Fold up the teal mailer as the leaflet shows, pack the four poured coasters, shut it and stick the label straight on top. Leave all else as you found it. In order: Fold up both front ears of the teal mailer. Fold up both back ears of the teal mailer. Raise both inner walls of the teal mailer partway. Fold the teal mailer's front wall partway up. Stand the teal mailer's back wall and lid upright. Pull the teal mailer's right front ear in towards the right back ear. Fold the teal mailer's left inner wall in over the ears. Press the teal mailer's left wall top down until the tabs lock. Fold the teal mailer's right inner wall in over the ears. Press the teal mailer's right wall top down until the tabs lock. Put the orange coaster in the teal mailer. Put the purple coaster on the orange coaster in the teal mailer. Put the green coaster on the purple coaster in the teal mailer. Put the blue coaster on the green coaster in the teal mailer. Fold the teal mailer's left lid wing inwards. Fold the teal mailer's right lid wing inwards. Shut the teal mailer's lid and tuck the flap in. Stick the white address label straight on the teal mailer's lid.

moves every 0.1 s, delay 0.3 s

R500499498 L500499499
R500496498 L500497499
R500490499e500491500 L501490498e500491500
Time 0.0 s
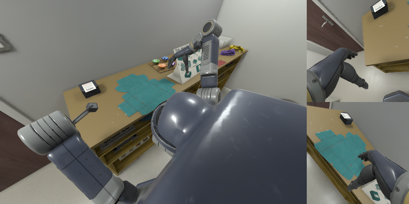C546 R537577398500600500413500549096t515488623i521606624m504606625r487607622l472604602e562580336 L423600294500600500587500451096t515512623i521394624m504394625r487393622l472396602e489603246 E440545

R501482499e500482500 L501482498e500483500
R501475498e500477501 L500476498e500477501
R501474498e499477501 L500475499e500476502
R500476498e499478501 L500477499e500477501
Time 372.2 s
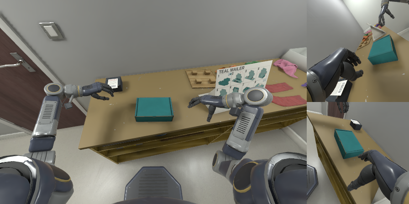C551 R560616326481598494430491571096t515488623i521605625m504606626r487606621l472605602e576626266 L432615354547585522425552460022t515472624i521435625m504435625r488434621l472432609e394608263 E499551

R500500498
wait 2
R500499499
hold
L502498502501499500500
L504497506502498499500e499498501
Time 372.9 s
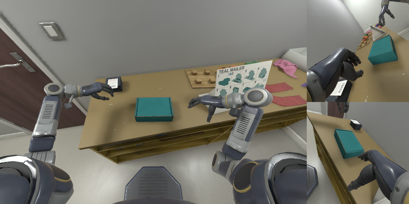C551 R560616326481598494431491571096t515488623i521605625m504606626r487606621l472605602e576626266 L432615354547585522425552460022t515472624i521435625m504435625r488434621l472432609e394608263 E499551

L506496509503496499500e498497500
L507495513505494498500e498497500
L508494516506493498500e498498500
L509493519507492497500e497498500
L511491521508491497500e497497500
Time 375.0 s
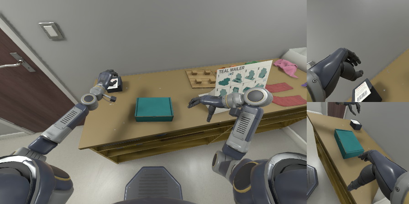C551 R560616326481598494431491571096t515488623i521605625m504606626r487606621l472605602e576626266 L435607387514557581487582444022t515472624i521435625m504435625r488434621l472432609e387601262 E499551

L487511491498488499500e498496502
L489509491498490500500e498497502
L491508492498492500500e498497502
L494506493498494500500e499498502
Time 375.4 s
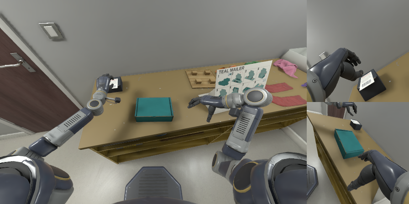C551 R560616326482598494430491571096t515488623i521605625m504606626r487606621l472605602e576626266 L428612384497559581503581441022t515472624i521435625m504435625r488434621l472432609e386600262 E499551

L496503495499496500500e500499502
L498501497e500499502
L499500498500499501500e500499502
Le501500501
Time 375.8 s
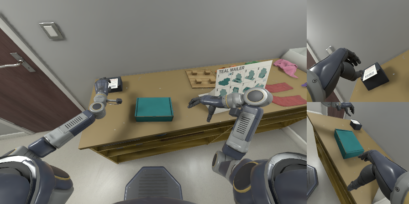C551 R560616326481598494431491571096t515488623i521605625m504606626r487606621l472605602e576626266 L423616381487562578511579439022t515472624i521435625m504435625r488434621l472432609e385598262 E499551

hold
hold
L499514503504500500500
L498528507509499501500
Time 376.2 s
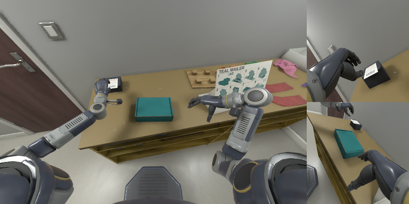C551 R560616326481598494430491571096t515488623i521605625m504606626r487606621l472605602e576626266 L423617380485561577511579440022t515472624i521435625m504435625r488434621l472432609e385598262 E499551

L499535509510499502500e521525503
L499533509509500502500e517515510
L499523510507500501500
L498513512504500500500
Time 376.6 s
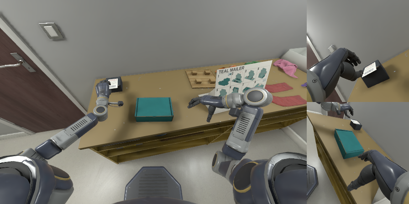C551 R560616326482598494431491571096t515488623i521605625m504606626r487606621l472605602e576626266 L422625383484555582511584446022t515472624i521435625m504435625r488434621l472432609e392606262 E499551

L497505513502500500500
L497501512
L497499511
L498499510
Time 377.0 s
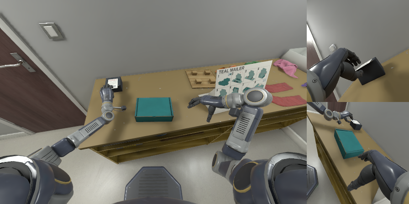C551 R560616326482598494431491571096t515488623i521605625m504606626r487606621l472605602e576626266 L421633387483548586510588453022t515472624i521435625m504435625r488434621l472432609e395609266 E499551

L499499506
hold
hold
Lt500496500i500504500m500504500r500504500l500504500
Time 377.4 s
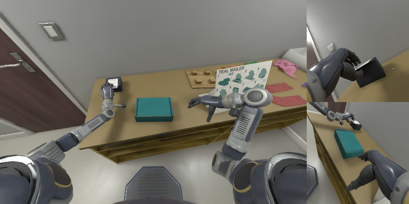C551 R560616326481598494431491571096t515488623i521605625m504606626r487606621l472605602e576626266 L420634393483547587510588454022t515472624i521435625m504435625r488434621l472432609e397608270 E499551

Lt500495500i500505500l500505500
Li500505500m500505500r500505500l500505500
Lt500496500i500505500m500505500r500505500l501505500
Lt500496500i500505500m500505500r500505500l501505500
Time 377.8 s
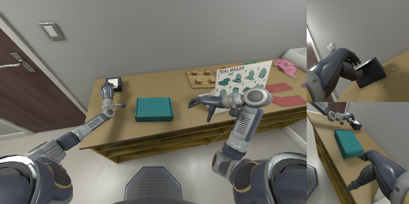C551 R560616326481598494431491571096t515488623i521605625m504606626r487606621l472605602e576626266 L420634393483547586510588454019t515470624i521436625m504436625r487436621l472434609e397608271 E499551

Lt500496500i500505500m500505500r500505500l500505500
Lt500496500i500506500m500505500r500505500l500505500
Lt500496500i500506500m500505500r500505500l500505500
Lt500496500m500505500r500505500l500504500
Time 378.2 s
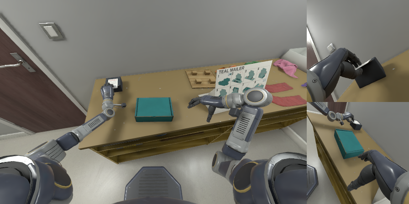C551 R560616326481598494431491571096t515488623i521605625m504606626r487606621l472605602e576626266 L420634393483547586510588454008t515465624i521443626m504442625r487442621l473441609e397608271 E499551

Lt500495500i500501499m500502500
Lt500496498i499504498m500501499r500506500l500505500
Lt501491497i499506498m500502499
Lt501488495i499508498m500503498r500502499
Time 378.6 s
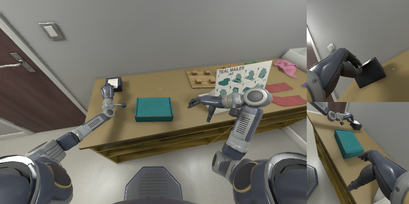C551 R560616326481598494431491571096t515488623i521605625m504606626r487606621l472605602e576626266 L420634393483547586510588454002t515463625i521447626m504447626r487448622l472446609e397608271 E499551

Lt502487495r501503499
Lt502486496m500503499
Lr501503499
Lt501488496
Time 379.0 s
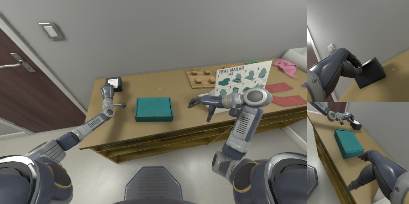C551 R560616326481598494431491571096t515488623i521605625m504606626r487606621l472605602e576626266 L420633393483547587510588454000t515462624i521448626m504447625r487450622l472451609e397608271 E499551

Lt501488496
Lm501503498
L500500500
L500498500
L500495499
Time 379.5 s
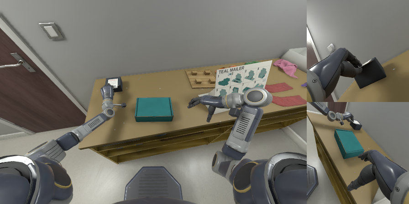C551 R560616326481598494431491571096t515488623i521605625m504606626r487606621l472605602e576626266 L420633393483547587509588454000t515462625i521448626m504447626r487450622l472451609e397608271 E499551

L500492499
L500490499e496496501
L500487498
L500482497
